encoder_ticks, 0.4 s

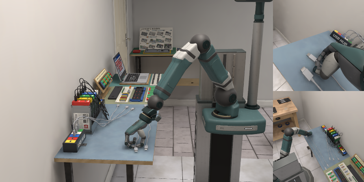R joints 59 25 117 -1 22, 370 -459 -6, 23 6 -97, 23 -97 0, 0, tips 18 35 105, 19 52 107, 6 44 71. Torso joints 494. Base. Camera 1710 -328 681, -95 -8 -29, -8 100 -2
2717,2333,3377,2038,2303,0,18,35,105,19,52,107,6,44,71,494,0,0,2048

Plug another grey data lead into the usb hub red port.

2717,2322,3376,2049,2302,0,18,42,102,20,46,104,6,44,66,494,0,0,2048
